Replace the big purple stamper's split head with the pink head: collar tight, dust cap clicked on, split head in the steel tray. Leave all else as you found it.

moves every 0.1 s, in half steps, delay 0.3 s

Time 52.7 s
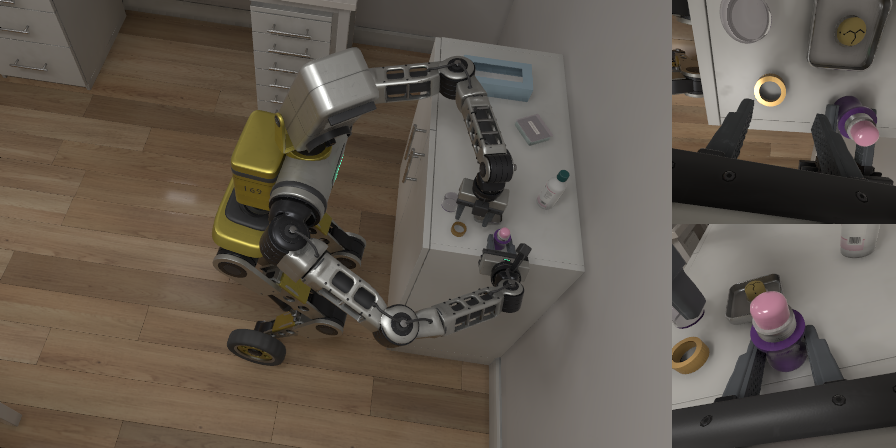C560 R628825424517539591598500482038e551796351 L605813429501600500595499468058e592760500

hold
L499538502
L499570502
L502562501
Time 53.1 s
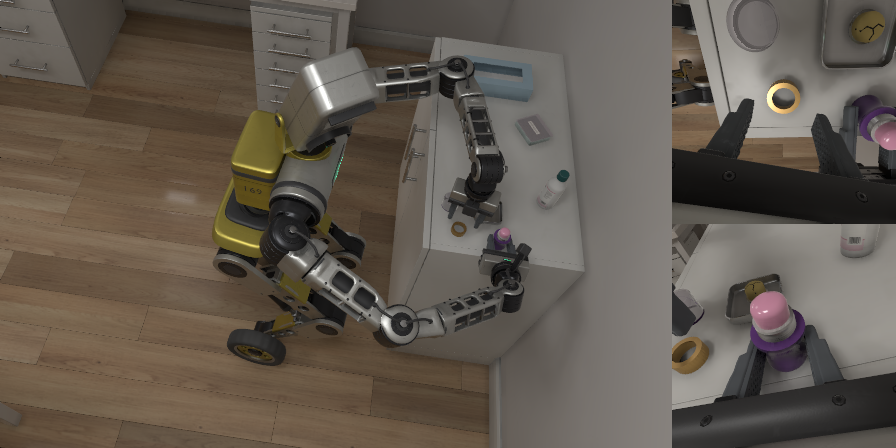C560 R628825424517539591598500482038e551796351 L602815430500600500593500462058e592762502

L500534500
L500514500
hold
hold
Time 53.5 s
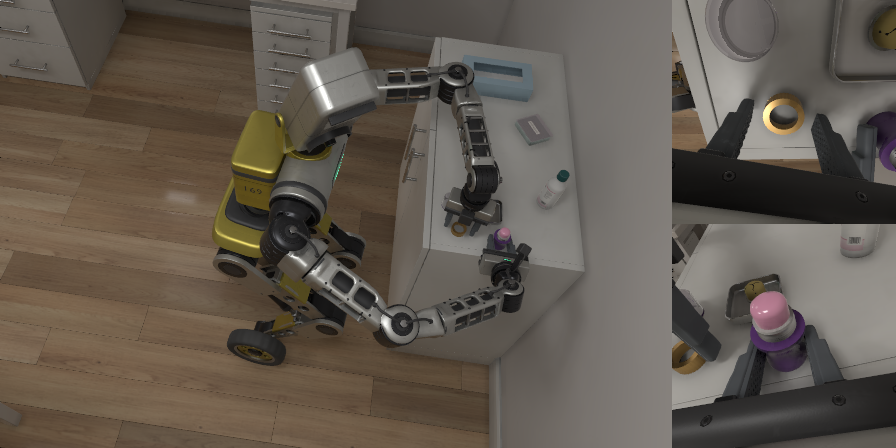C560 R628825424517539591598500482038e551796351 L602826430500600500593500462058e593768502

L500500500500500500460
L500500500500500500460
L500500500500500500460
L500500500500500500490
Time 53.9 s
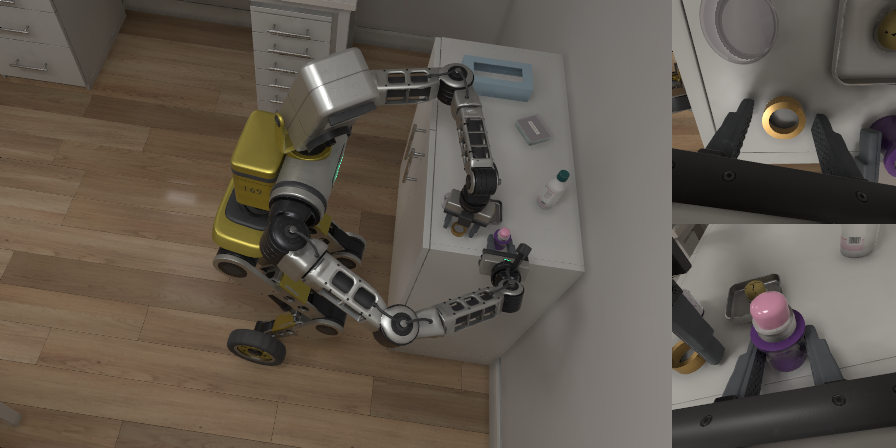C560 R628825424517539591598500482038e551796351 L602827430500600500593500462056e593768502

L500500500500500500490
L500500500500500500490
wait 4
L500468500
L501434498500498500500e496462500
L506418497500484500500
L517420494502468501500
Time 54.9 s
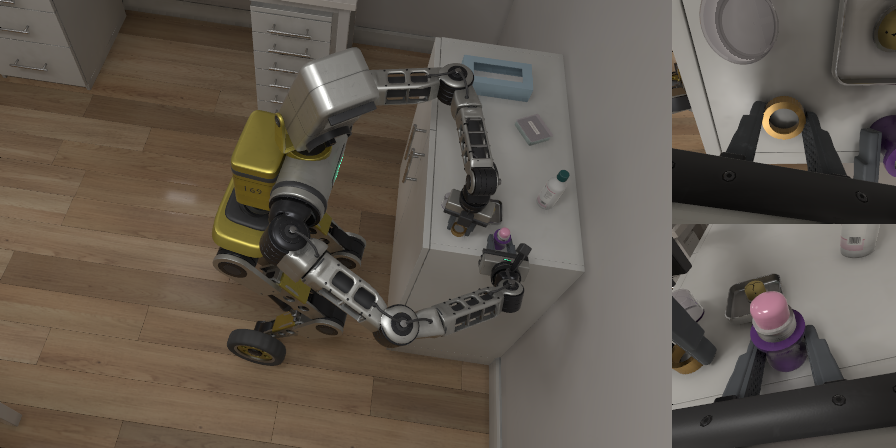C560 R628825424517539591598500482038e551796351 L602827430500600500593500462037e593768502

L541432484502462501500
L564450476500462500500
L578476471500462500500
L583496471501462498500
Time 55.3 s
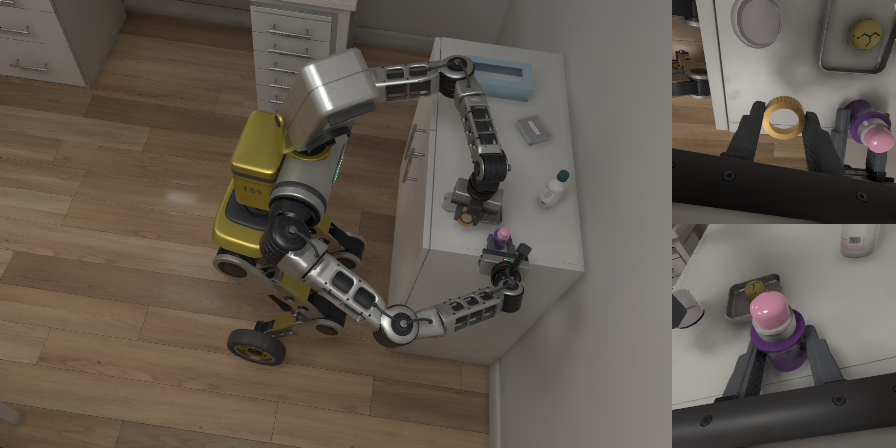C560 R628825424517539591598500482038e551796351 L605809429500600500597500477037e592758499

L572514474501462498500
L555522480499466497500
L532518488499478497500
hold
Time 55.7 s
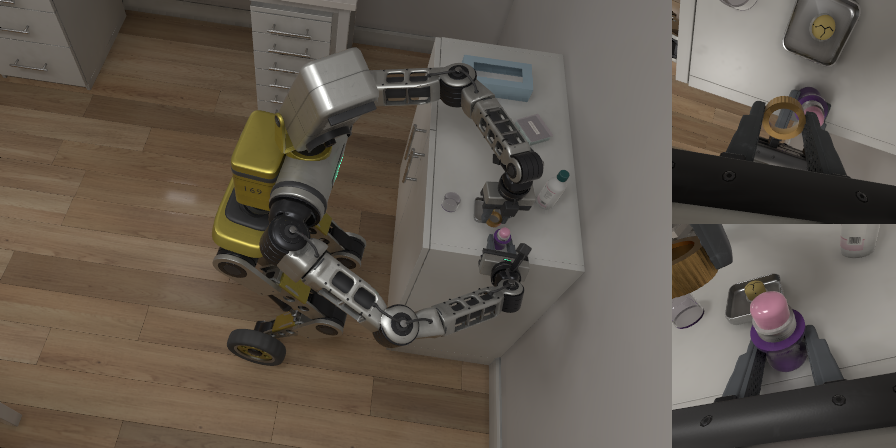C560 R628825424517539591598500482038e551796351 L622805423499600501600501506037e591759486

hold
hold
L500514500e501500503
L500528500e502508504
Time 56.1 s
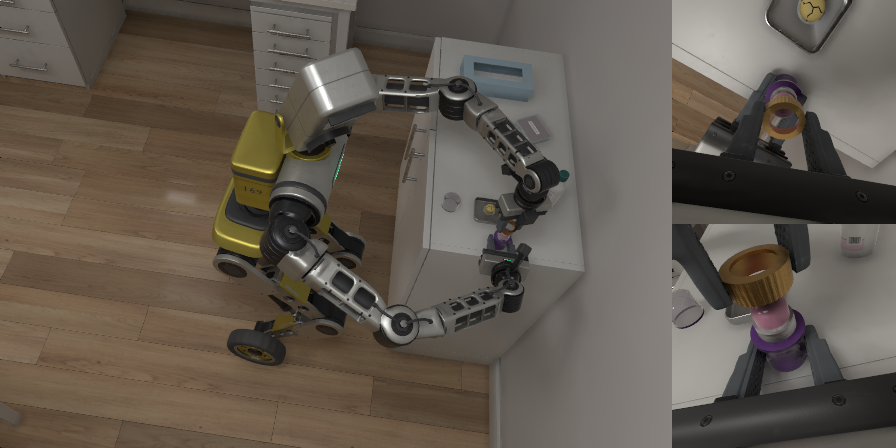C560 R628825424517539591598500482038e551796351 L627808421500600500598500520037e591760483

L499530502e503510502
L500526500
L500522500
L500522500
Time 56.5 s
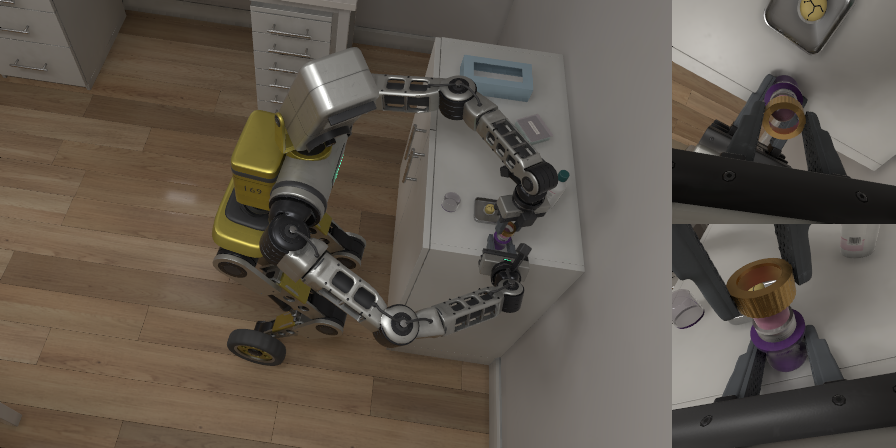C560 R628825424517539591598500482038e551796351 L627811421500600500598500520037e591761484

L500514500
hold
hold
L500504500500546500500
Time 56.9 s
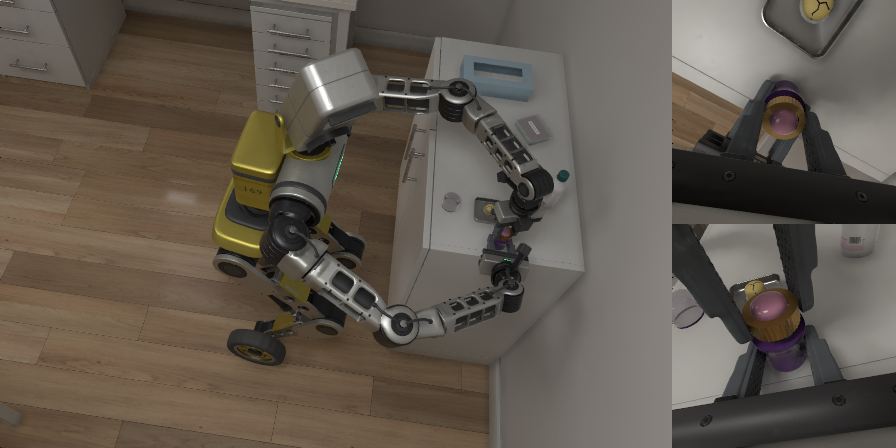C560 R628825424517539591598501482038e551796351 L627816421500600500598500520037e592763484

L500504500500592500500
L500504500500610500500
L500504500500612500500e501502503
L500504500500612500500
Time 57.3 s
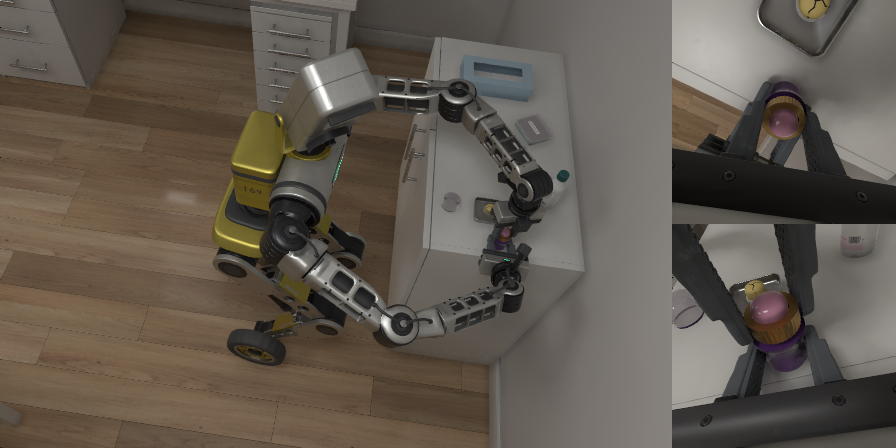C560 R628825424517539590598500482038e551796351 L627816421500600500600500497037e592764484

L500504500500612500500
L500504500499610502500
L500504500499610502500e501502498
L500504500500612500500
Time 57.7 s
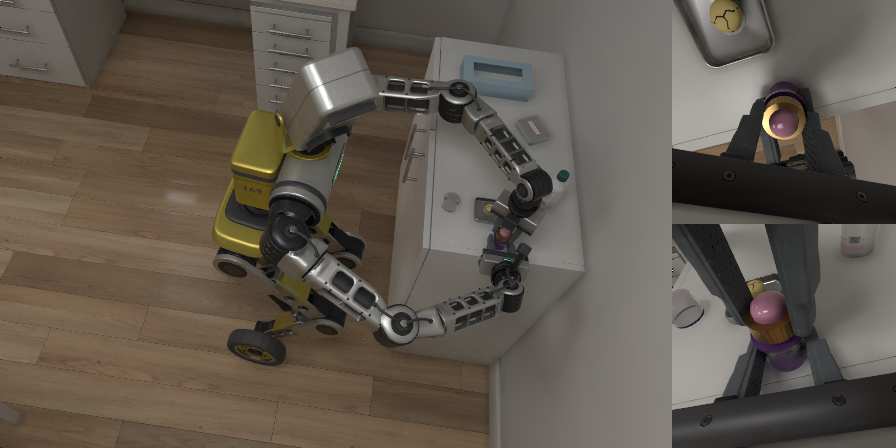C560 R628825424517539590598500482038e551795351 L627816421501600500565500424037e592765484

L500504500500612500500
L500504500500612500500
L500504500500610500500e501500498
L500504500500610500500
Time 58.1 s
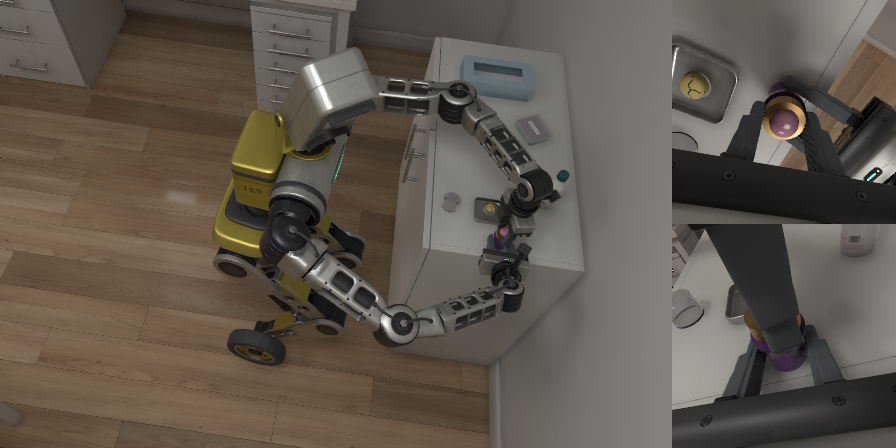C560 R628825424517539590598500482038e551795351 L627816421500600500488500401037e592766484

L500504500499612502500
L500504500499612502500
L500504500500610500500e501500498
L500504500500610500500
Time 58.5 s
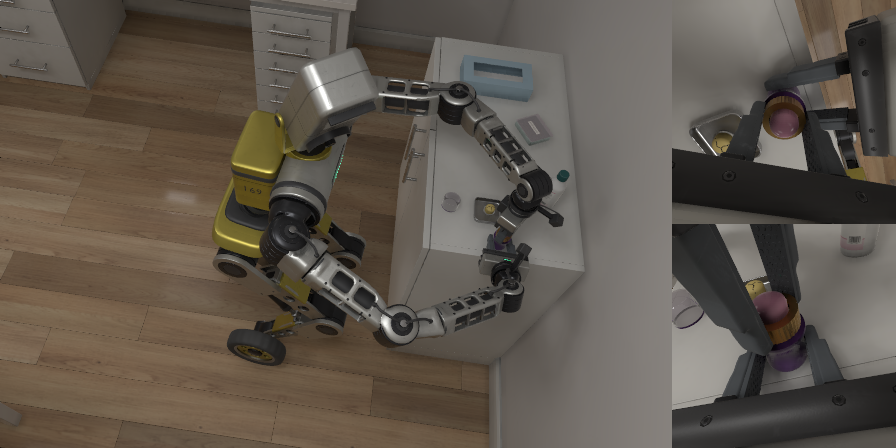C560 R628825424517539590598500482038e551796351 L627816421500600500419500442037e592766484

L500504500500612500500
L500504500500612500500
L500504500500612500500e502498497
L500504500502610501500
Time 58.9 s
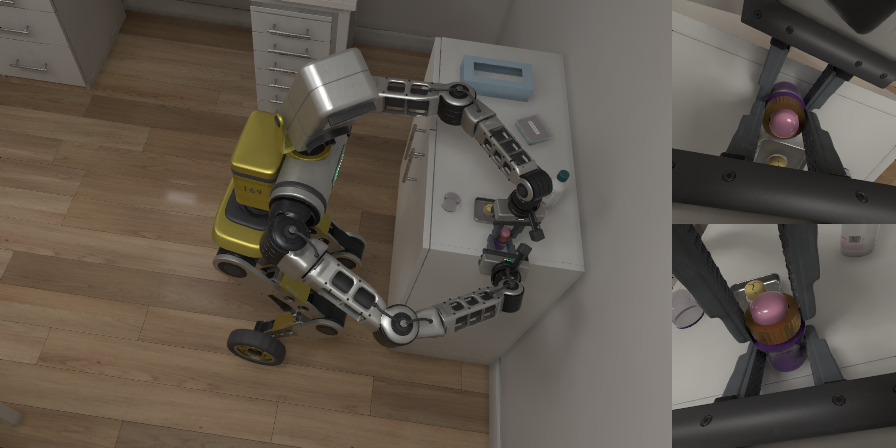C560 R628825424517539590598501482038e551796351 L627816421500600500402500521037e592767484

L500504500502610501500
L500504500500612500500
L500504500499612502500
L500504500500610500500e501498498
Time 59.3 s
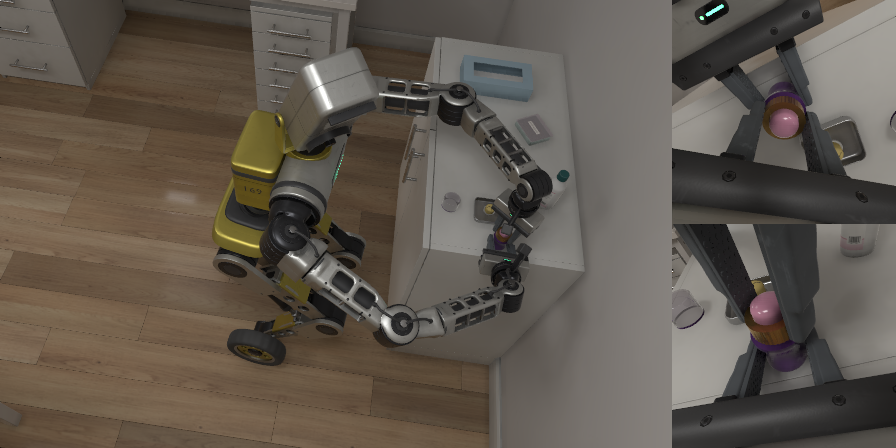C560 R628825424517539591598501482038e551796351 L627816421500600500449500586037e592767484

L500504500500610500500
L500504500500612500500
L500504500502604501510
L500504500500564500500
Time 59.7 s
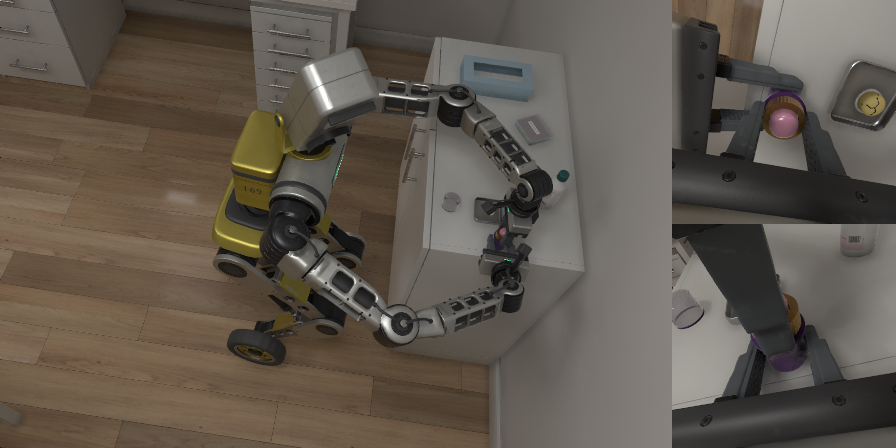C560 R628825424517539591598500482038e551796351 L627816421500600500530500595037e592767484

L500500500500522500500
hold
L500498500500492500500
L500500500500454500500e499494502
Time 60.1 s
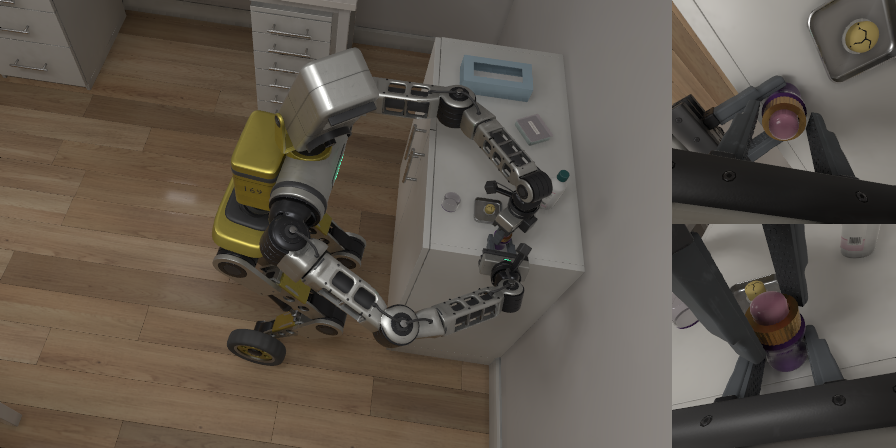C560 R628825424517539591598500482038e551796351 L627817421500600500578500562047e592768484

L500500500500414500500
L500500500500394500500
L500500500500392500500e499496502
L500500500500392500500
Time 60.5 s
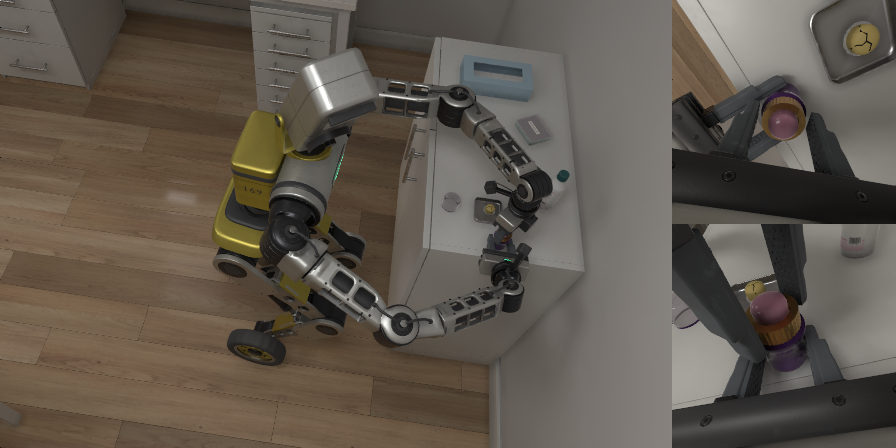C560 R628825424517539591598500482038e551796351 L627817421500600500562500579047e592768484

L500498500500390500500
L500498500500390500500
L500500500500390500500e500494500
L500500500500392500500
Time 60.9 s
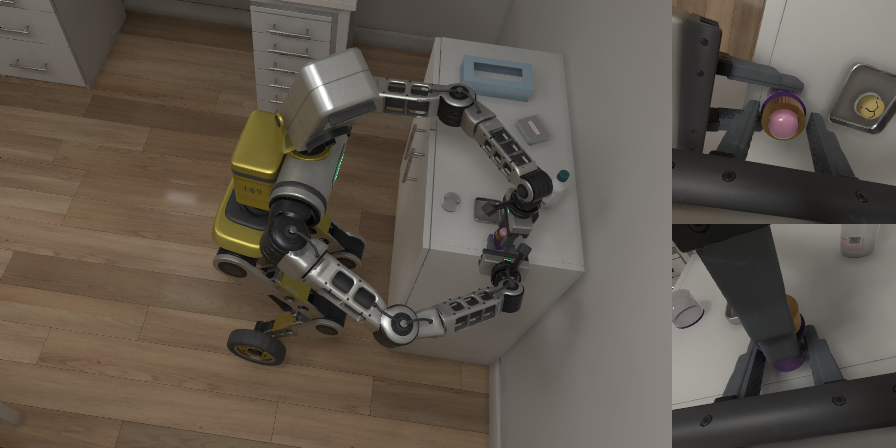C560 R628825424517539591598500482038e551796351 L627817421500600500485500599047e592767484

L500498500500392500500
L500500500500390500500
L500500500500390500500e499494502
L500500500500392500500
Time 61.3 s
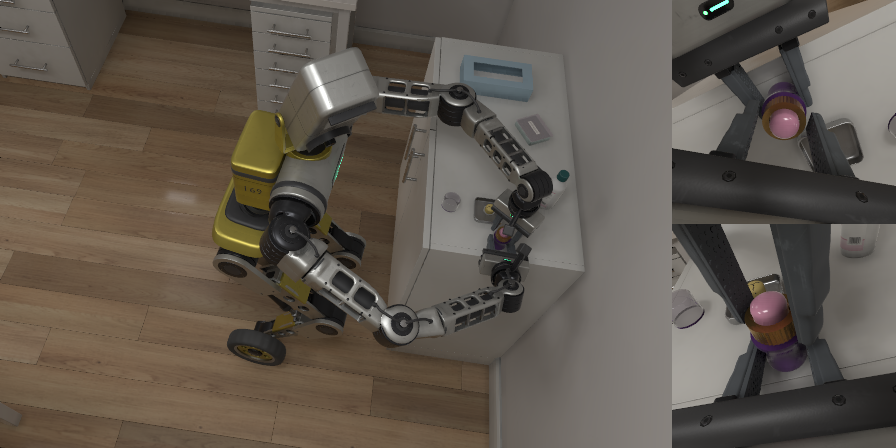C560 R628825424517539591598500482038e551796351 L627816421500600500417500556047e592767484

L500498500500392500500
L500500500500390500500
L500500500500390500500e499492497
L498500499500392500500
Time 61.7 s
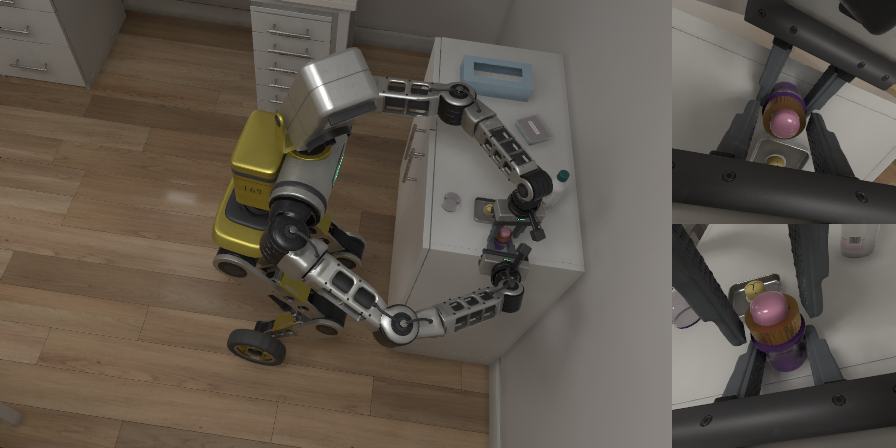C560 R628825424517539591598500482038e551796351 L627816421500600500401500488047e592766484

L500498500500398500500
L500498500500436500500
hold
hold
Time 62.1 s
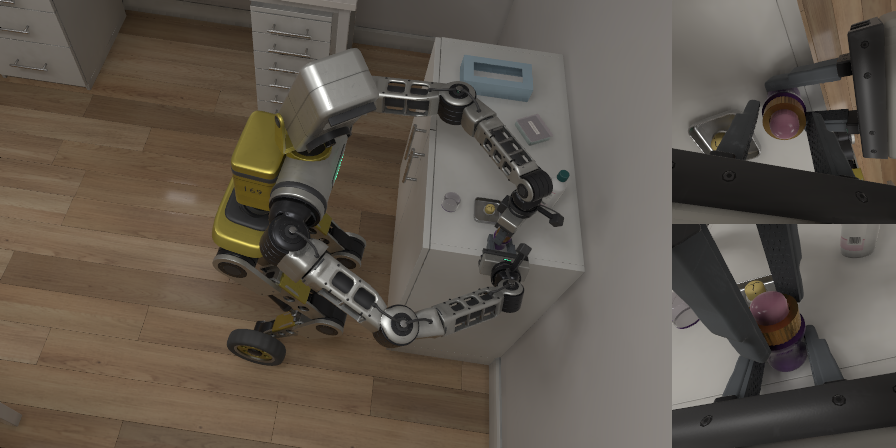C560 R628825424517539591598500482038e551796351 L627816421500600500450500414047e592766484

L500500500500500500460
L500502500500500500460
L500500500500500500460
L500500500
L500500500500500500461
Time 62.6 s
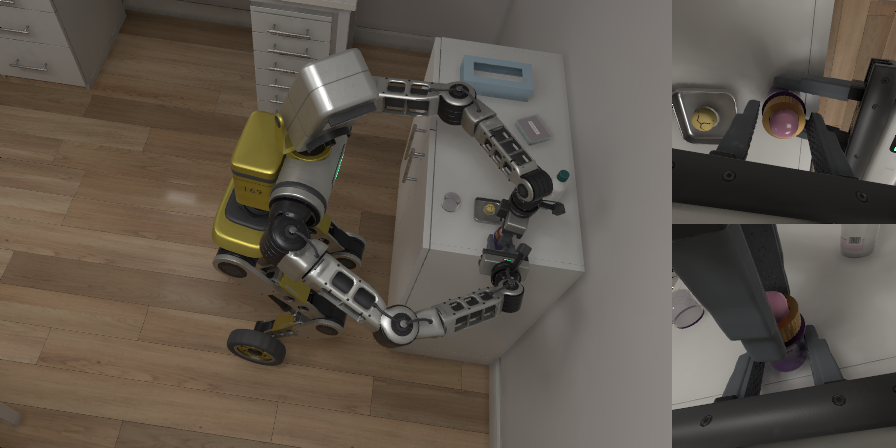C560 R628825424517539591598500482038e551796351 L627816421500600500467500406047e592766484

hold
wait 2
L500500500500546500500
L500500500499592502500e500500500
L500500500499608502500
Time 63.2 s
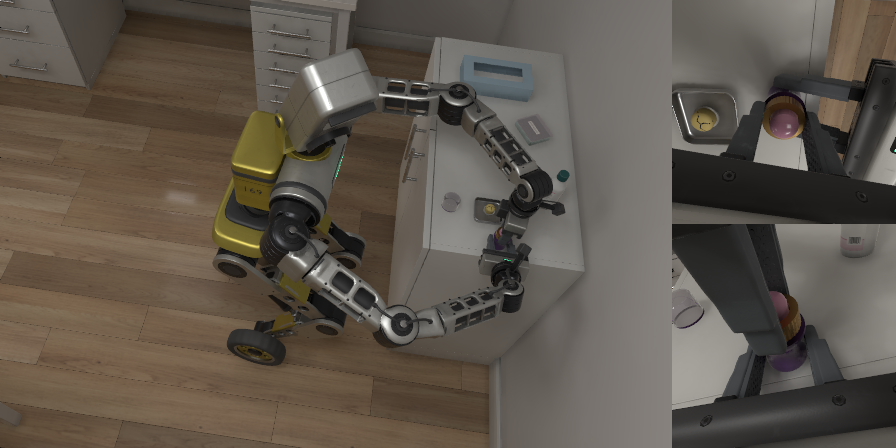C560 R628825424517539591598500482038e551796351 L627816421500600500467500406037e592766484

L500500500500608500500
L500500500500608500500
L500500500500610500500e501498498
L500500500499610502500
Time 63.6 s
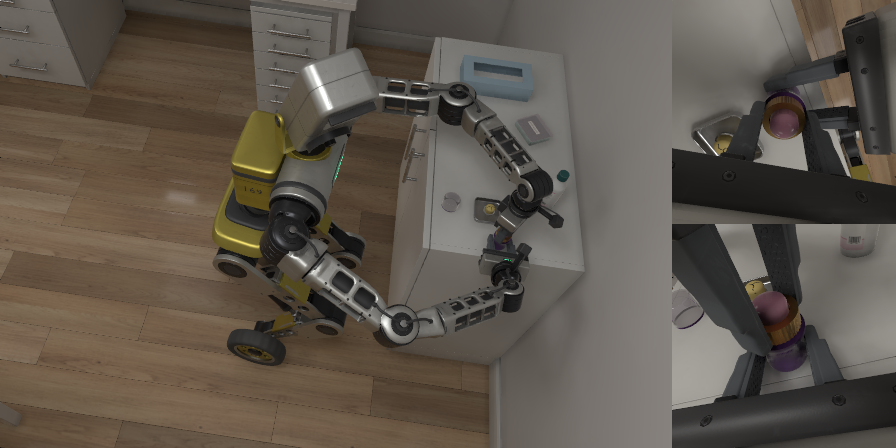C560 R628825424517539590598501482038e551796351 L627816421500600500417500444037e592766484

L500500500499610502500
L500500500500608500500
L500500500500608500500e500498500
L500500500500610500500
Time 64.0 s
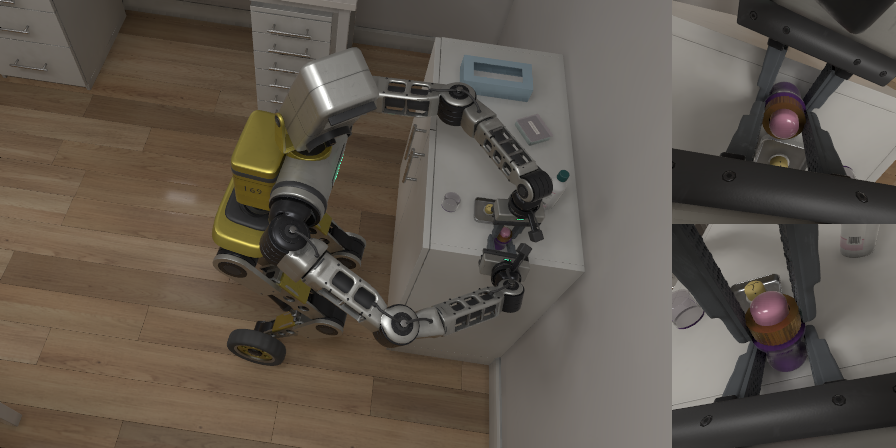C560 R628825424517539591598501482038e551795351 L627816421500600500401500513037e592766484

L500500500500610500500
L500500500499608502500
L500500500499608502500e499498502
L500500500500610500500
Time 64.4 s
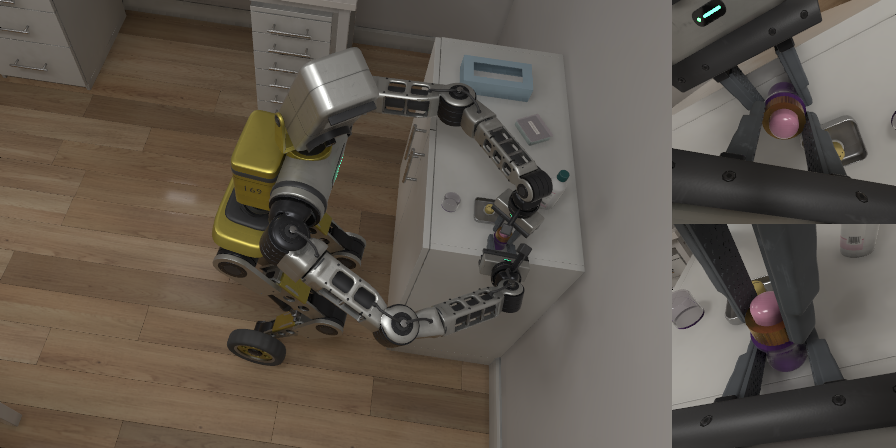C560 R628825424517539591598501482038e551795351 L627817421500600500451500587037e592767484

L500500500500610500500
L500500500500610500500
L500500500500602500510e499496502
L500500500500564500500
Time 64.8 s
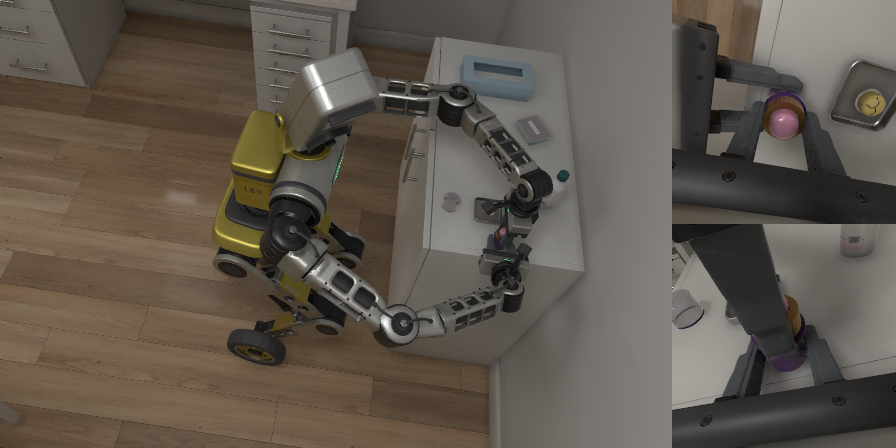C560 R628825424517539591598500482038e551796351 L627817421500600500531500595037e592768484

L500500500500514500500
L500500500500458500500
L500500500500414500500
L500500500500394500500
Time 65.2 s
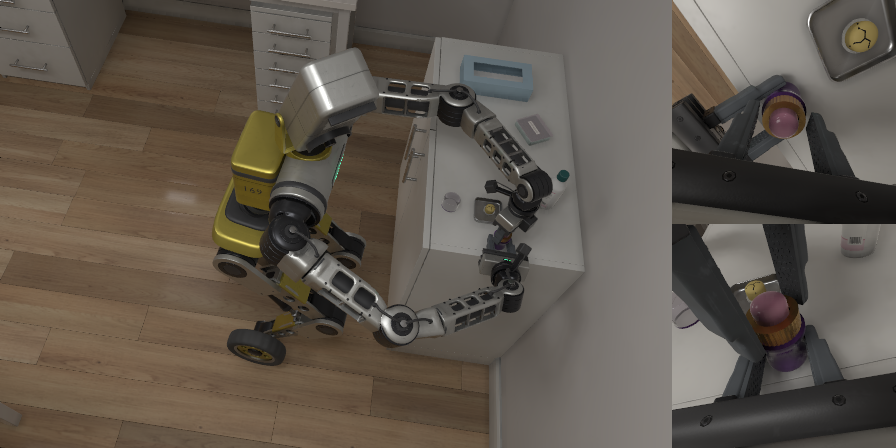C560 R628825424517539591598500482038e551796351 L627817421500600500578500562047e592767484

L500500500500390500500e499496502
L500500500500390500500
L500500500500390500500
L500500500500390500500
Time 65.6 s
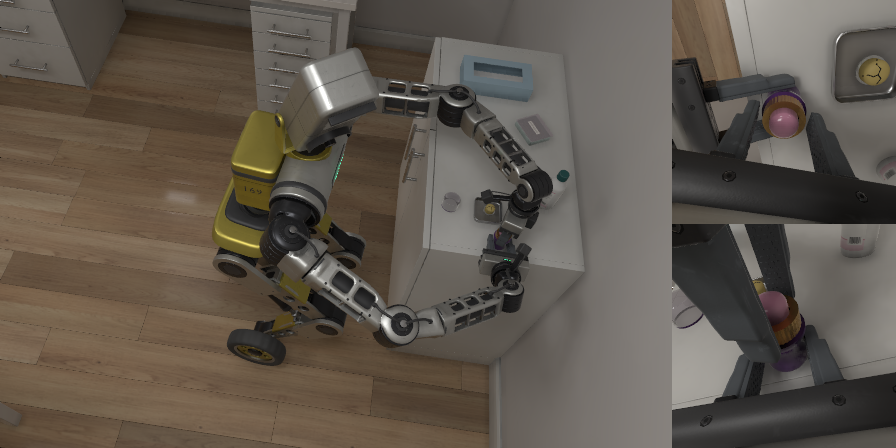C560 R628825424517539591598500482038e551796351 L627817421500600500526500597047e592767484

L500500500500392500500e499494502
L500500500500392500500
L500500500500390500500
L500500500500390500500
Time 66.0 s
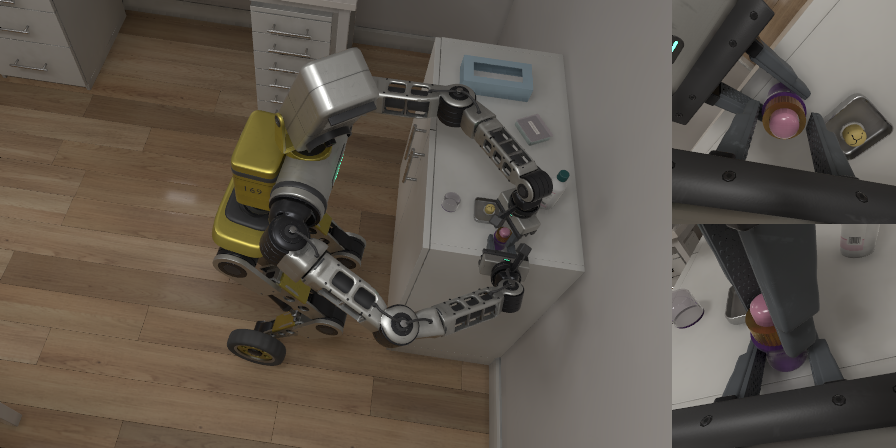C560 R628825424517539591598500482038e551796351 L627817421500600500446500584047e592767484

L500500500500392500500e499496502
L500500500500392500500
L500500500500390500500
L500500500500390500500e499498502
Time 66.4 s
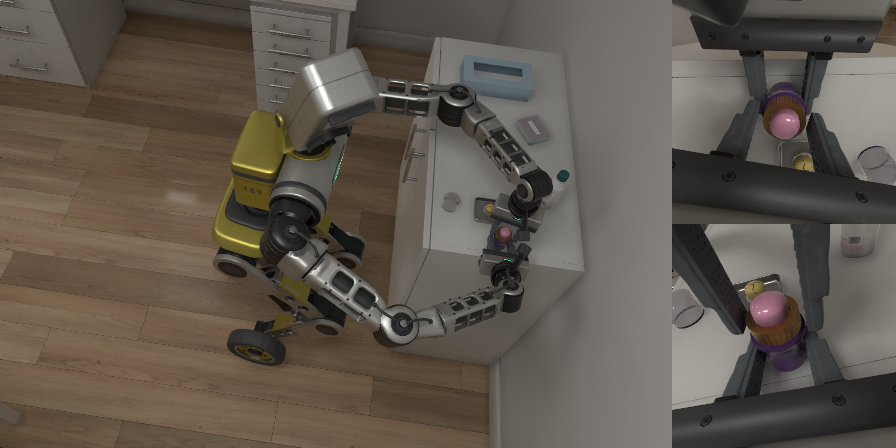C560 R628825424517539591598500482038e551796351 L627817421500600500404500528047e592767484

L500500500500392500500
L500500500500392500500e499492497
L500502500500398500500
L500498500500436500500
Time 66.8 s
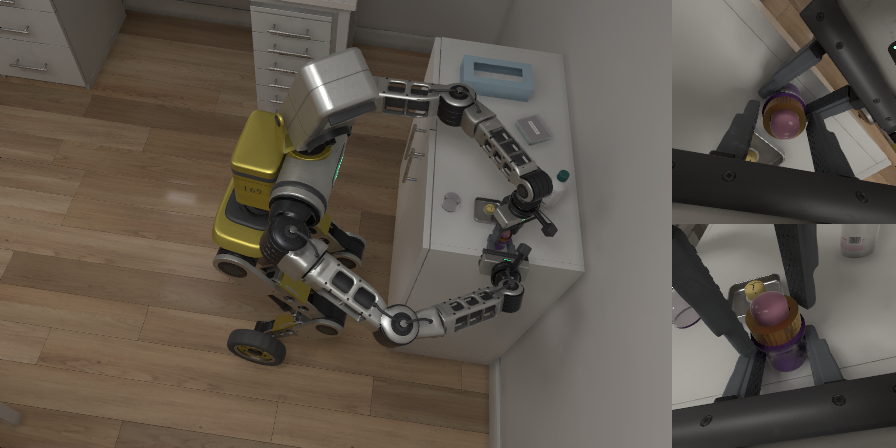C560 R628825424517539591598500482038e551795351 L627817421500600500420500440047e592766484

hold
hold
L500500500500500500460
L500500500500500500460
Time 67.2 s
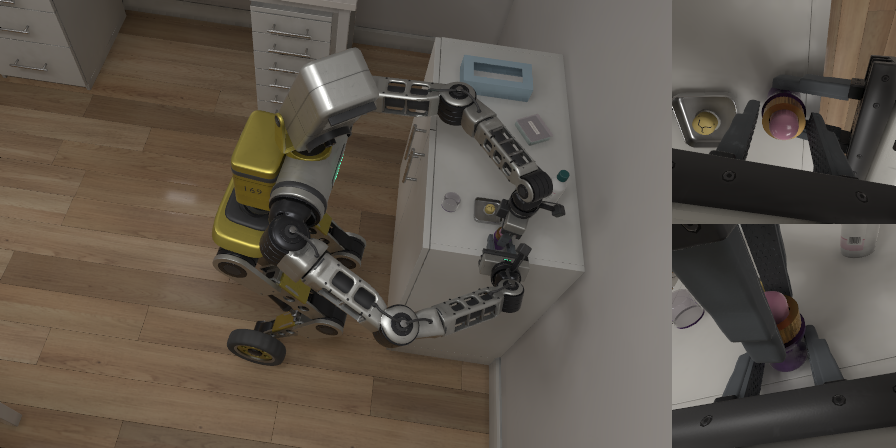C560 R628825424517539591598500482038e551796351 L627817421500600501467500406047e592766484

L500500500500500500461
hold
L500500500500506500500
L500500500500542500500
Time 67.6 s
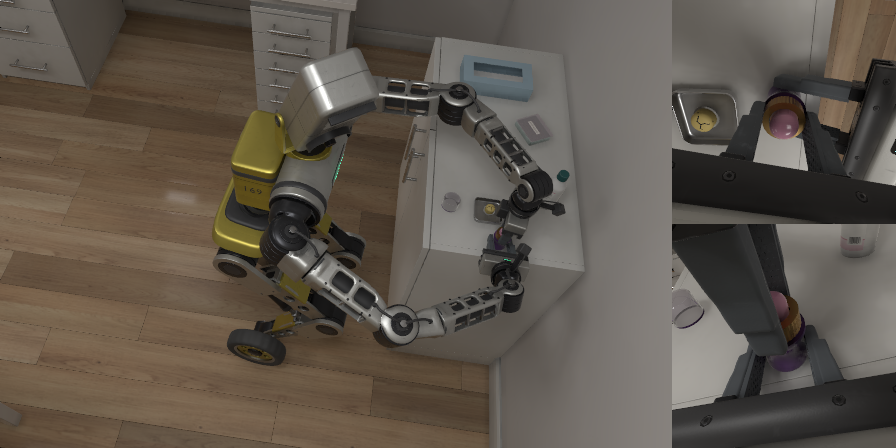C560 R628825424517539591598500482038e551796351 L627817421500600500467500406037e592766484

L500500500500582500500
L500500500500600500500e500500500
L500500500499602502500
L500500500499602502500
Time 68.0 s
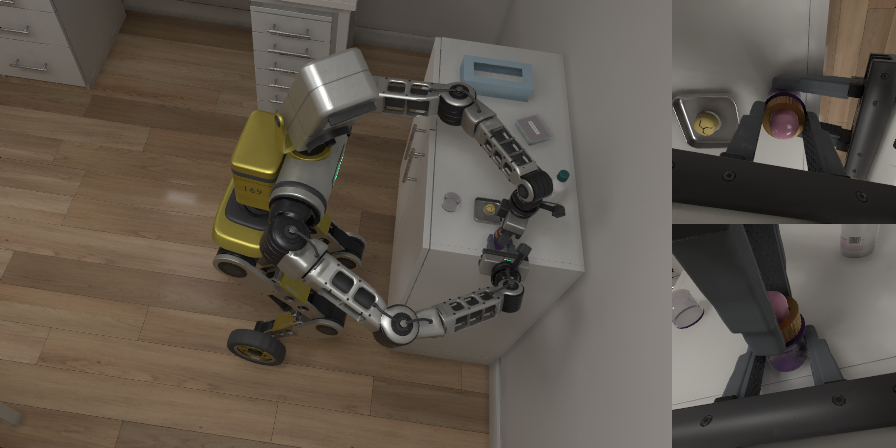C560 R628825424517539591598500482038e551796351 L627817421500600501455500411037e592766484

L500500500500602500500e500502504
L500502500500602500500
L500502500499602502500
L500502500499602502500e500500500
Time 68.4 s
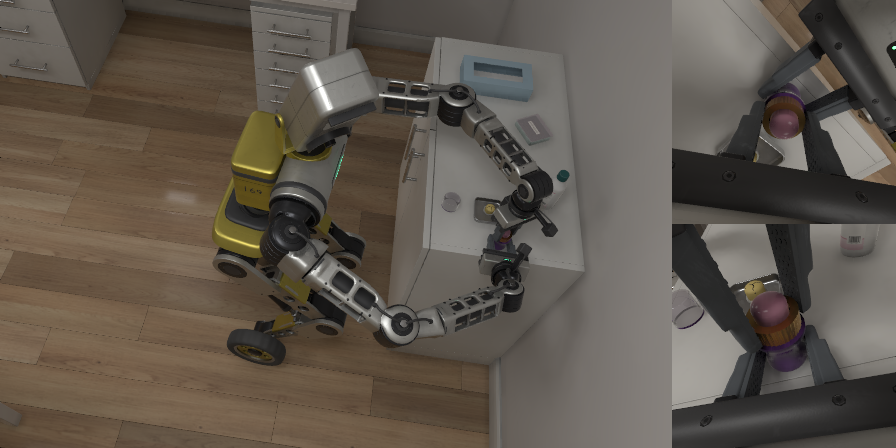C560 R628825424516539590598501482038e551795351 L627817421500600500403500476037e592767484

L500500500500602500500
L500500500500602500500
L500500500500602500500
L500500500500602500500e500500500
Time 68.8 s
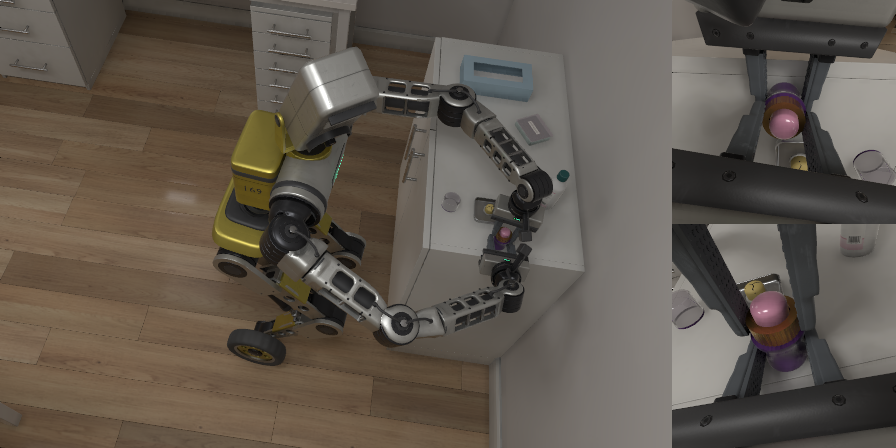C560 R628825424517539591598501482038e551796351 L627817421500600500409500542037e592767484

L502500501500602500500
L502500501500602500500
L500502500500602500500e499496502
L500500500500602500500
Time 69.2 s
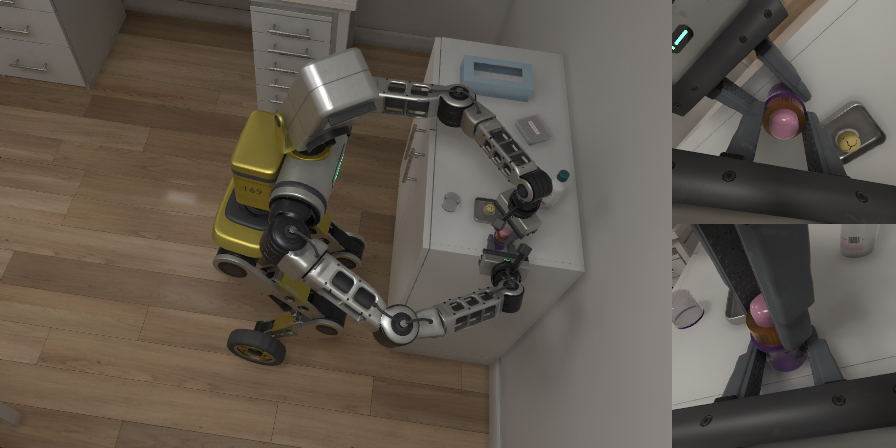C560 R628825424517539591598501482038e551795351 L627817421500600500473500596037e592768484

L500500500500594500500
L500500500500560500500
L500500500
hold
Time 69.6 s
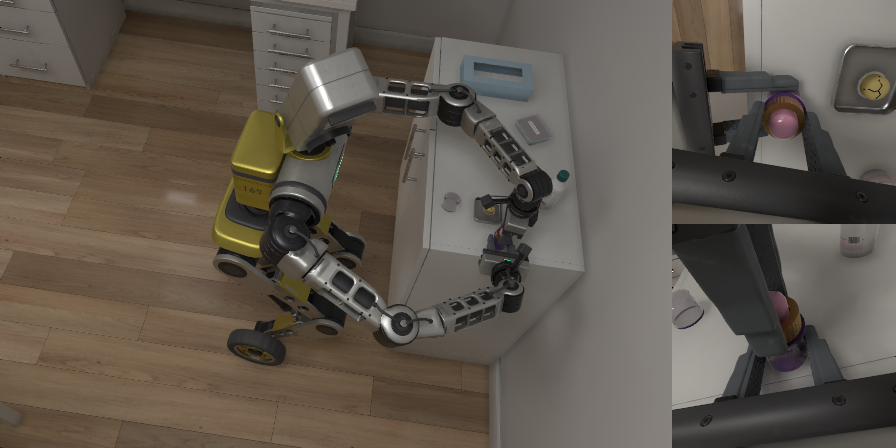C560 R628825424517539591598501481038e551796351 L627817421500600500547500588037e592768484

hold
L500500500500514500500
L500500500500526500500
L498500499500522500500
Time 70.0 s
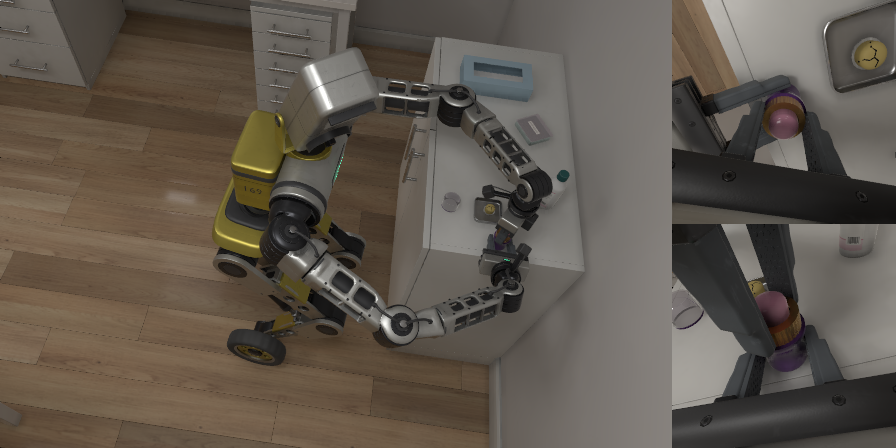C560 R628825424517539590598500481038e551796351 L627817421500600500561500579037e592768484

hold
hold
L500500500500504500512
hold
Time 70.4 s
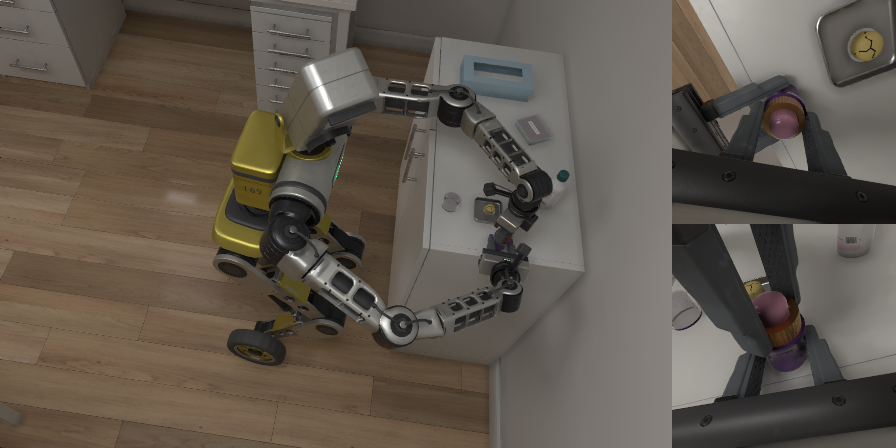C560 R628825424518539590598500480038e550796351 L627817421500600500569500572038e592768484

hold
hold
L500498500
L500484500
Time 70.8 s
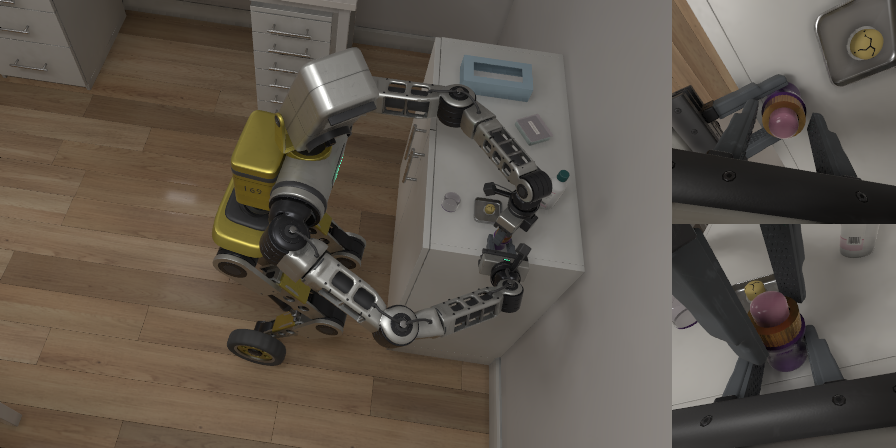C560 R628825424516539591598500482038e551796351 L627817421500600500570500571049e592768484

L500468500
L500460500
L495462504500500500514
L473472528
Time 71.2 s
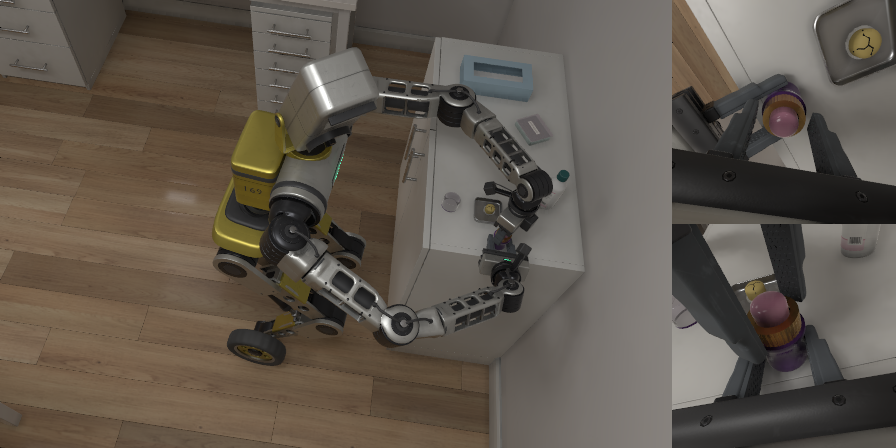C560 R628825424516539591598500482038e551796351 L627815421500600500571500571049e592766484

L449484554e509488578
L433498570e506496595
L426510573e499506598
L424516577e494510593
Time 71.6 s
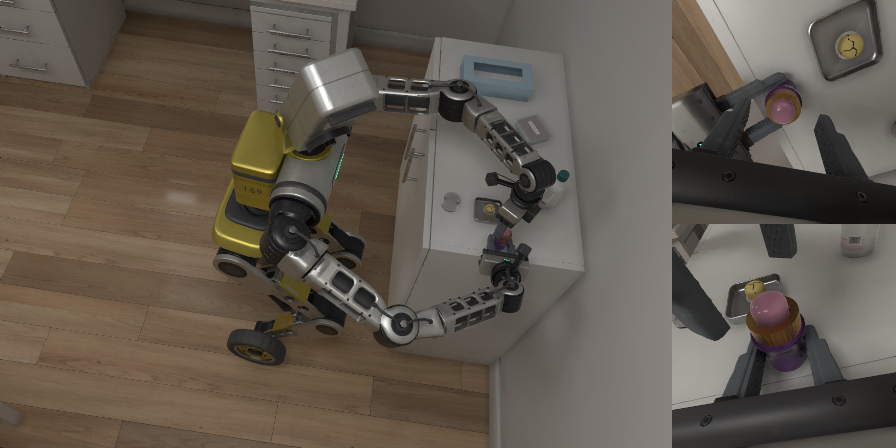C560 R628825424517539591598500482038e551796351 L623807425501600500571500571063e593763493

L427518576e489514585
L436516565e485512574
L447512553e485508558
L469508531e490502534
